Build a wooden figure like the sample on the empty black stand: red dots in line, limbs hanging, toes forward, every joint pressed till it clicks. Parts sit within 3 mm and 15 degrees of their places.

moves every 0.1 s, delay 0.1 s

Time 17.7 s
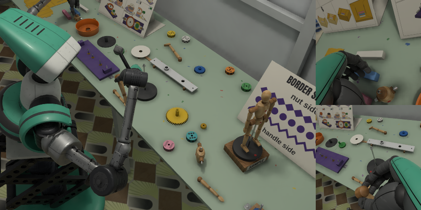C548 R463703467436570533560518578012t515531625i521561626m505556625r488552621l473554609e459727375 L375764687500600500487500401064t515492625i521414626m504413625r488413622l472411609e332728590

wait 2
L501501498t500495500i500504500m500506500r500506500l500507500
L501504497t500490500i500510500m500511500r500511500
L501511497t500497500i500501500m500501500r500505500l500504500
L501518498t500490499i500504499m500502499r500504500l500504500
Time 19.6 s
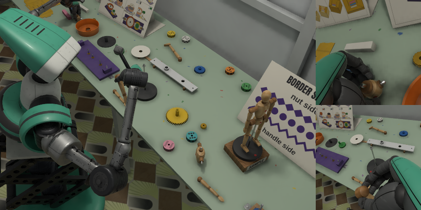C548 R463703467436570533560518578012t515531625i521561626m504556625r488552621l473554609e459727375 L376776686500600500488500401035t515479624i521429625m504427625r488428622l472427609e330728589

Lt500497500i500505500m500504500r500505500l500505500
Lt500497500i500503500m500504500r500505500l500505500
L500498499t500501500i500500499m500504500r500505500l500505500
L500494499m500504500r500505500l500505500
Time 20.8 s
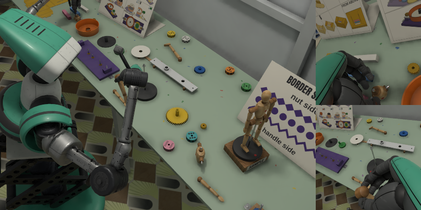C548 R463703467436570533560518578012t514531625i522561626m504556625r488553622l473554609e459727375 L381756679499600500480500402025t515478624i521431626m504443625r488447622l473446609e328728588

L536484449499513499500m500505500
Rt501522493i498486495 L538487448499513499500t500492499i500504499m500500499r500496500l500495500
L539488448499513500500t501482496i500510497m500502498l500496500
L539488448499512500500t500494500i500505500m500501500r500501500l500501500
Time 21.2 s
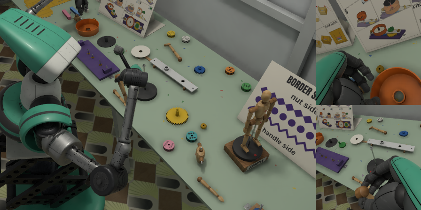C548 R463703467436570533559518578012t514531625i522561626m504556625r488553622l473554609e459727375 L395750658500600501463501407021t515476624i521432625m504448625r488448622l473446609e324729584

L539489448499512500500t500498501e505501504
L540489448499512499500t499500502i500501501e509502507
L541489448499512499500t500497501i500504500e513500510
L541489448499511500500t500495500i500505500e518497513
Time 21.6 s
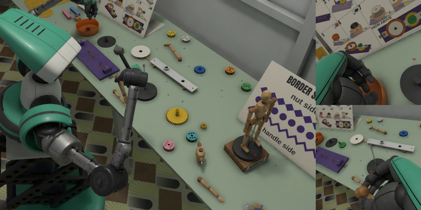C548 R463703467436570533560518578012t515531625i521561626m504556625r488552622l473554609e459727375 L413744633500600501445501416008t515467624i521438625m504449625r488449622l472447609e327728587

L540490448499511500500t500495500i500504500e521496514
L540490448499511500500t500495500i500505500e527496516
L539489448499511500500t500495500i500505500
L539488447499510500500t500495500i500505500
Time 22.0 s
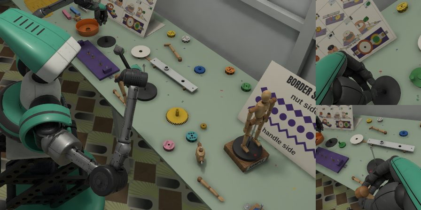C548 R463703467436570533560518578012t515531625i521561626m504556625r488552622l473554609e459727375 L428741613500600501434500425000t515462624i521443625m504449625r488449622l472447609e334727591

L538489447499510500500t500497499i500502499
L537488447500510500500t501488496i500507498m500504499
L537488447500510500500t502479491i499511495m500506497
L536488446500510500500t501487495i499507497m500504498
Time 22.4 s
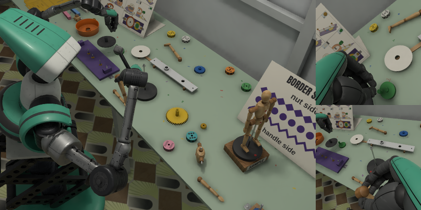C548 R463703467436570533560518578012t515531625i521561626m504556625r488552622l473554609e459727375 L444736591500600500424500435000t515457624i521447625m504450625r488449622l472447609e352723598

L535487446500510500500t501497499i499503499m500501500
L535486446500510500500t500500499i500502499e556486499
L534486446499510500500e555484493
L533486445500509500500t500498499i500502499e556485488
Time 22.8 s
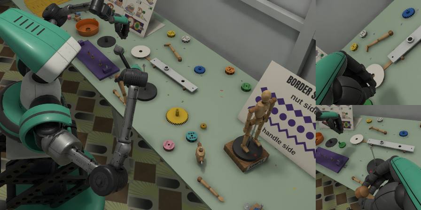C548 R463703467436570533560518578012t515531625i521561626m504556625r488552622l473554609e459727375 L459731568500600501415500447000t515457624i521447625m504450625r488449622l472447609e376718599

L532486445500509499500e553484483
L532486445500509499500e550484479
L531486446500509499500e547485475
L527490451500508500500t501497500i500502500e541487474
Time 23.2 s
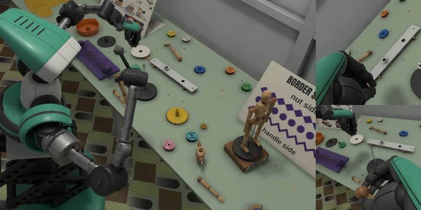C548 R463703467436570533560518578012t515531625i521561626m504556625r488552622l473554609e459727375 L473725544500600500409500459000t515457623i521447625m504451625r488449622l472447609e399711592

L523494459500507500500
L516503472
L509509484499502499500
L503512493t500497499i499503499
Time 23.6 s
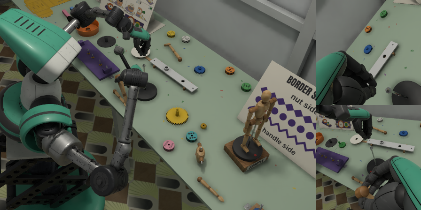C548 R463703467436570533560518578012t515531625i521561626m504556625r488552622l473554609e459727375 L483723526499600501405499468000t515457624i521447626m504451625r488449622l472447609e414707581

L500511498500501499500
L500507501
Li500503499
hold
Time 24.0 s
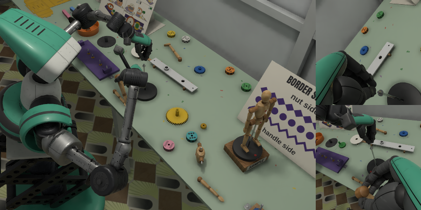C548 R463703467436570533560518578012t515531625i521561626m504556625r488552622l473554609e459727375 L484727525500600500405500470000t515457624i521447626m504451625r488449622l472447609e414709581

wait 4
L499499500
hold
hold
hold
L498497502t501500500i500499500m500497501r499497500l499497501
L496495506500499500500t500514501i500486501m500487501r499487502l496485503
L491495516500497500500t500530501i501473501m499470501r500470501l499473502
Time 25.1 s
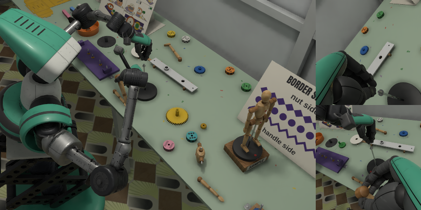C548 R463703467436570533560518578012t515531625i521561626m504556625r488552622l473554609e459727375 L483726525500600500405500469000t515458624i521446626m504449626r487447622l472445610e413709582

L485497528500494500500t500532500i500473500m500468500r500469499l501476500
L478502542499492500500t500522499i500481499m500479499r501479498l502483498e467507523
L473507551499491500500m501491499l502489498e457510526
L469510555500490500500e451512525
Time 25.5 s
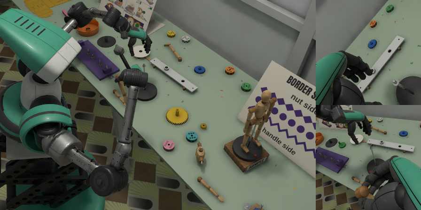C548 R463703467436569533560518578012t515531625i521561626m504556625r488552622l473554609e459727375 L478726536500600500407500462057t515489625i521417626m504417626r487415622l471418611e406711588

L468511555500489501500
L467512555500489501500l500498499
L467511555500489500500l500499500
L466511555500489500500
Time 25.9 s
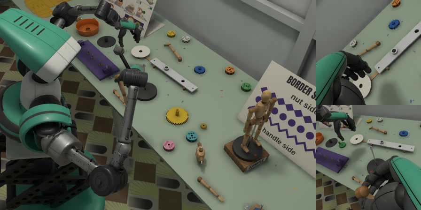C548 R463703467436569533560518578012t515531625i521561626m504556625r488552622l473554609e459727375 L465731560500600500414500448064t515493624i521414626m504414626r488413622l473412610e384717598

L464511554500490501500
L464511553500490501500
L464511553500489501500
L463511553500489500500
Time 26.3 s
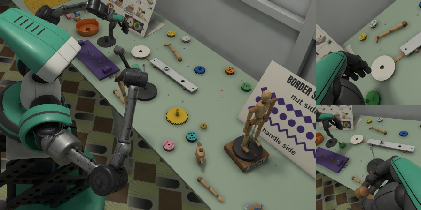C548 R463703467436570533560518578012t515531625i521561626m504556625r488552622l473554609e459727375 L450736583500600499423500436064t515493624i521414626m504414626r488413622l473411609e360722599

L462511553500489500500e454509488
L461511552500489500500
L461511551500489500500
L461512551501489501500
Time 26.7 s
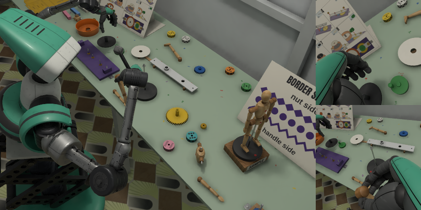C548 R463703467436570533560518578012t515531625i521561626m504556625r488552622l473554609e459727375 L434741606500600499435499424064t515493624i521414626m504414626r488413622l473411609e340726594

L461511551501489500500
L461511551500489500500e480505487
L460511551500489500500e484506489
L460511551501489500500
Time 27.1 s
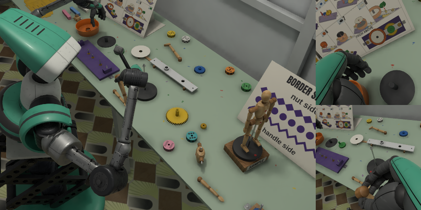C548 R463703467436570533560518578012t515531625i521561626m504556625r488552622l473554609e459727375 L418745628500600499448499415064t515493624i521414626m504414626r488413622l473411609e328728588

L460511551501489500500
L461512551501489501500
L462511551501489501500e500501500
L462512551501488500500e503502502
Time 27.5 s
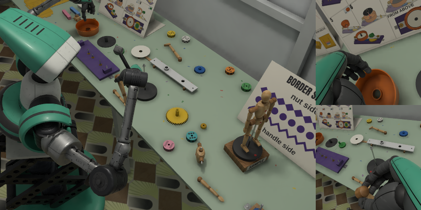C548 R463703467436570533560518578012t515531625i521561626m504556625r488552622l473554609e459727375 L399751653499600499464499407064t515493624i521414626m504414626r488413622l473411609e324728585

L462512550501488500500e506499505
L463511549501489500500e510498508
L465511547501490500500e513498510
L471516538501491501500
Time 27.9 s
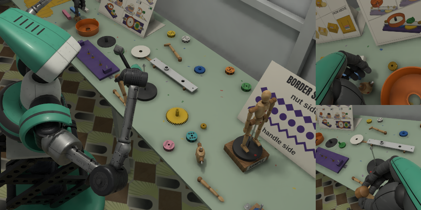C548 R463703467436570533560518578012t515531625i521561626m504556625r488552622l473554609e459727375 L385755672500600499478499402064t515493624i521414626m504414626r488413622l473411609e327728587

L479517528501493500500
L488516516501496500500
L496512507
L501507501
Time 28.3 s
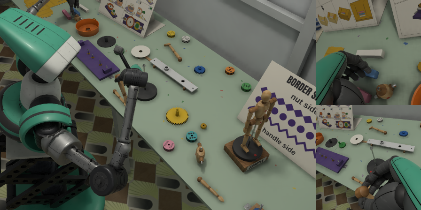C548 R463703467436570533560518578012t515531625i521561626m504556625r488552622l473554609e459727375 L375762685500600499488499401064t515493624i521414626m504414626r488413622l473411609e330728589

L501502500
L501500500
hold
hold
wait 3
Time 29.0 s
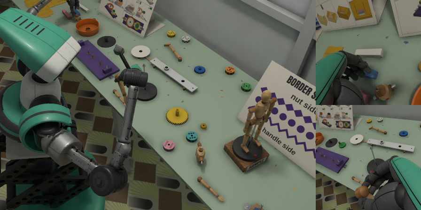C548 R463703467436570533560518578012t515531625i521561626m504556625r488552622l473554609e459727375 L375764686500600499488499401064t515493624i521414626m504414626r488413622l473411609e330728589

L501499500
hold
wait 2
L500506500t500494500i500504500m500505500r500505500l500504500
L501513500t500489500i500509500r500511500l500509500
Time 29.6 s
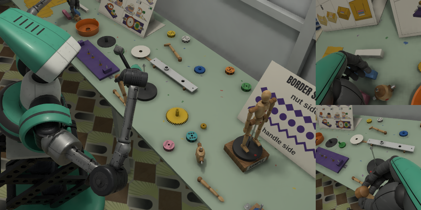C548 R463703467436570533560518578012t515531625i521561626m504556625r488552622l473554609e459727375 L375764686500600499488499401064t515493624i521414626m504414626r488413622l473411609e331728589

L501520500501499501500t500495500i500509500m500505500r500505500l500509499
L501523500t500496500i500504500m500506500r500505500l500503499
L500520500t500499500i500501500m500501500l500501500
L500514500t500490499i500506499m500503499
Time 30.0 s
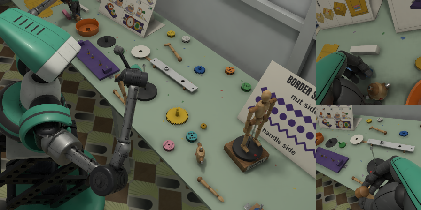C548 R463703467436570533560518578012t515531625i521561626m504556625r488552622l473554609e459727375 L376772686499600500489500401048t515485624i521423626m504421626r488421622l473421609e330728589

Lt500498500i500502500
L500502500t500493499i500505499m500505499
Lt500503500i500498500m500501500
hold
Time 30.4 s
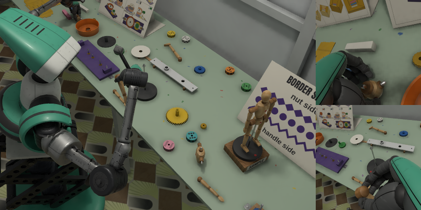C548 R463703467436570533560518578012t515531625i521561626m504556625r488552622l473554609e459727375 L376776686499600500489500401039t515479624i521426625m504424625r488423622l473421609e330728589

hold
L499499499500501500500t500496500i500505500m500504500r500505500l500504500
Lt500496500i500505500
Lt500496500i500505500m500504500r500505500l500504500
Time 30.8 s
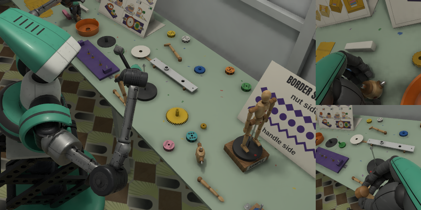C548 R463703467436570533560518578012t515531625i521561626m504556625r488552622l473554609e459727375 L376776686499600500489500401040t515481624i521426625m504425625r488425622l473422609e330728589

L500499500t500497500i500505500m500504500r500505500l500504500
Lt500497500i500505500m499504500r500505500l500504500
Lt500497500i500505500m499504500r500505500l500505500
Lt500501500i500501500m500504500r500505500l500505500
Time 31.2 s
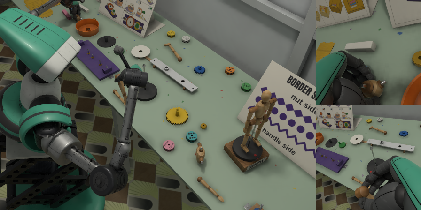C548 R463703467436570533560518578012t515531625i521561626m504556625r488552622l473554609e459727375 L376775686499600500488500401029t515476624i521433626m504431625r488432622l473428609e330728589

Lm500504500r500505500l500505500
Lm500504500r500505500l500505500
Lm500502500r500505500l500505500
Lt501490498i499506498r500502500
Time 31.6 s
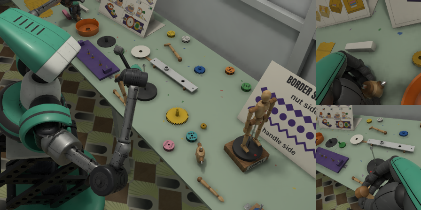C548 R463703467436570533560518578012t515531625i521561626m504556625r488552622l473554609e459727375 L376775686499600500488500401028t515478624i521434626m504435625r488438622l472434609e330728589

Lt501482496i499510498m500502499
Lt501484497i500508498
L500497500t501484496i500510497m500504498
L500493500m501505498
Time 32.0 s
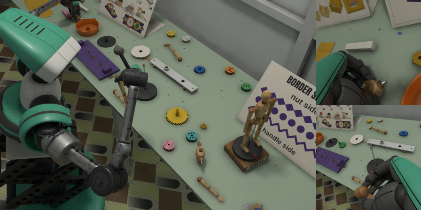C548 R463703467436570533560518578012t515531625i521561626m504556625r488552622l473554609e459727375 L376775685499600500488500401025t515475624i521434626m504435625r488440622l472438609e330728589

L500483500t501483496i499512497m501507498r500501500l500502500
L500473499500501499500e500503499
L502465494500503499500
L505461488500505500500
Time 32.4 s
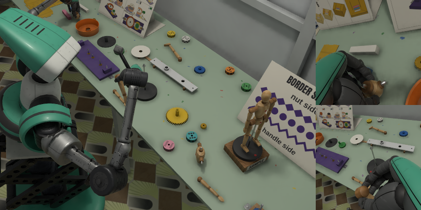C548 R463703467436570533560518578012t515531625i521561626m504556625r488552622l473554609e459727375 L376769685500600500488500401024t515475624i521435626m504435625r488441622l472439609e330728589

L512463477500509500500t502481495
L518468466500514500500t502479494i499513496m500507497
L526474456499517500500t502476493i499515495m500508497
L531480450499517500500t502475492
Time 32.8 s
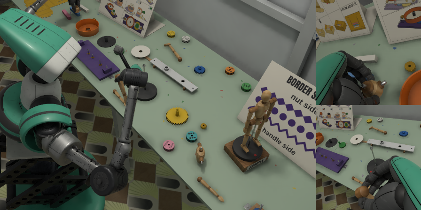C548 R463703467436570533560518578012t515531625i521561626m504556625r488552622l473554609e459727375 L380754676500600501475501403024t515474624i521435626m504435625r488441622l472440609e326728586

Rt501521493i500487495m500495497 L535485447499517500500e490505492
L537488447499516499500m501509497e494505495
L539489448499515499500e499503499
L540492448499514500500e501502501
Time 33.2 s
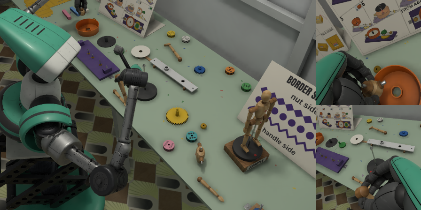C548 R463703467436570533559518578012t515531625i521561626m504556625r488552622l473554609e459727375 L394746654500600501453501412023t515474624i521435626m504435626r488441622l472440609e322729583

L542492448499513500500e506500505
L542493448499513500500e510498508
L542494448499512500500e514498511
L542493448499511500500e517495513
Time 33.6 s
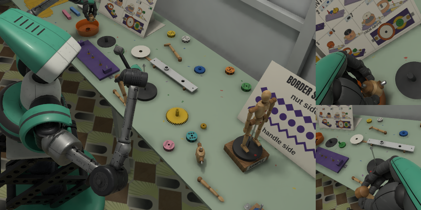C548 R463703467436570533560518578012t515531625i521561625m504556625r488552622l473554609e459727375 L411743632499600501436501423024t515474624i521435626m504435626r488441622l472440609e324729584

L542493448499511499500e522494515
L541493448499510500500e526495517
L540491448499510500500e532493518
L539491448499509500500e537492518
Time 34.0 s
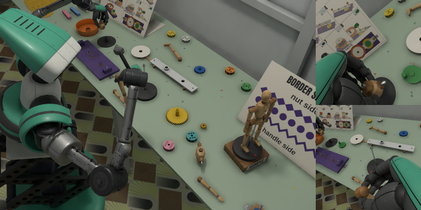C548 R463703467436570533560518578012t515531625i521561625m504556625r488552622l473554609e459727375 L430740607499600501424500435024t515474624i521435626m504435626r488441622l472440609e336726592

L539490448499509500500e543492518
L538490448499509500500
L537488447500509500500
L537487447500508500500
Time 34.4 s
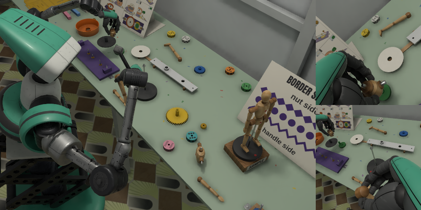C548 R463703467436570533560518578012t515531625i521561625m504556625r488552622l473554609e459727375 L444737587499600500417500444024t515474624i521435626m504435626r488441622l472440609e351724598

L536486446500508500500e559486504
L535486446500508500500e559485498
L534485446500507500500t502480494i500514496m500509496e560484492
L534485446500507500500t502482495i500513496m500508496e558484487
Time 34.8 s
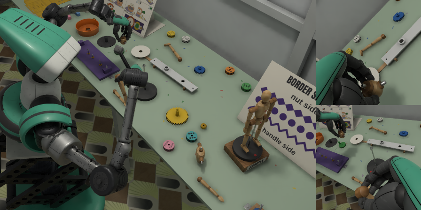C548 R463703467436570533560518578012t515531625i521561625m504556625r488552622l473554609e459727375 L460731564499600500411500455024t515474624i521435626m504435626r488441622l472440609e376718599

L534484446500507500500t502484496i499511497m500507497e555481481
L533484447500507499500t502482495i499512496
L531486450500506499500t502479494i499513496m500508497
L528490455500506499500t503477493i499515495
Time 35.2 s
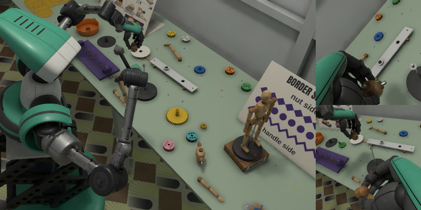C548 R463703467436570533559518578012t515531625i521561625m504556625r488552622l473554609e459727375 L474725541499600500407499464024t515474624i522435626m504436625r488441622l472440609e401710591

L522498466t503476492
L514506478499503500500m501508497
L506511489t502479494i499514496m501507497
L501512496t502484496i499512497m501506498
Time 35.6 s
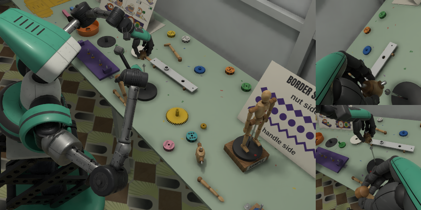C548 R463703467436570533560518578012t515531625i521561625m504556625r488552622l473554609e459727375 L484723526499600500405499470023t515474624i522435626m503436625r488441622l472440609e414708581

L500508500500500499500
L500504501
hold
hold
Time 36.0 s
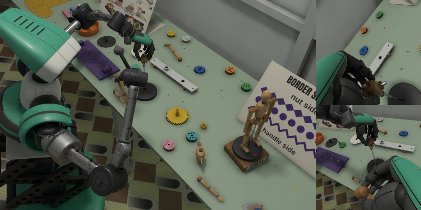C548 R463703467436570533560518578012t515531625i521561625m504556625r488552622l473554609e459727375 L484727525499600500404499471024t515474624i522435626m504436625r488441622l472440609e414709582

hold
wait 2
Le498495500
L499500500
hold
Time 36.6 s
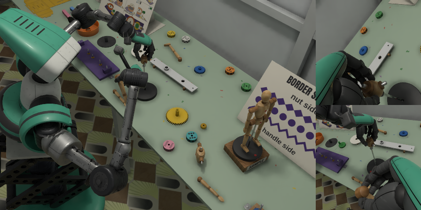C548 R463703467436570533560518578012t515531625i521561625m504556625r488552622l473554609e459727375 L484727525499600500404499471024t515474624i522435626m504436625r488441622l472440609e413708582

hold
hold
L499501500499497499500
L499503501499495497500
L499505501
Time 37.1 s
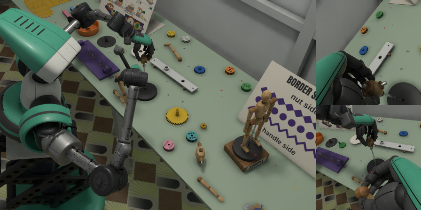C548 R463703467436570533560518578012t515531625i521561625m504556625r488552622l473554609e459727375 L484728525500600499405500468024t515474624i522435626m504436625r488441622l472440609e413709582

L499505501
L499507500
L500508500
L500506500
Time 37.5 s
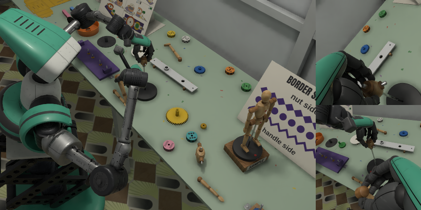C548 R463703467436570533560518578012t515531625i521561625m504556625r488552622l473554609e459727375 L484730525502600499406501467024t515474624i522435626m504436625r488441622l472440609e413710583

hold
hold
hold
L500499500500499500500t503475492i498516494m501508497
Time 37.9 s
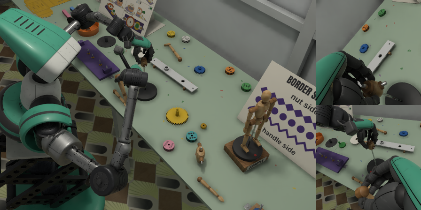C548 R463703467436570533560518578012t515531625i521561625m504556625r488552622l473554609e459727375 L484732526502600499406501467024t515475624i522435626m504436625r488441622l472440609e412711583

Lt503474491
L500500500500499500500t504471490i498519493m501511496r500502500l500502500
Lr500503500
L499501500500499500500
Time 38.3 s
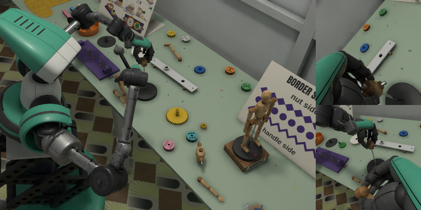C548 R463703467436570533560518578012t515531625i521561625m504556625r488552622l473554609e459727375 L484732526502600499406501465023t515474624i521436626m504436625r488442622l472441609e413711583

L499501500
L500504500500499500500
L500508500
L500511500t502469489i500520493
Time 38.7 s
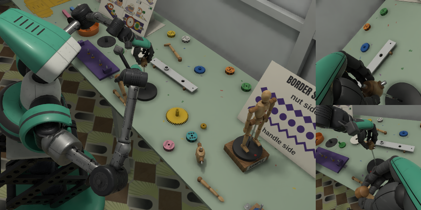C548 R463703467436570533560518578012t515531625i521561625m504556625r488552622l473554609e459727375 L484732526503600499407502464023t516474624i520436626m504437625r488444622l472442609e413711583

L500514500t503466487i500522492m501512496
L500515500t503462484i499523492
Rt502521493i499487496m500496498r500496498 Lt504461483i498524491
L501511499
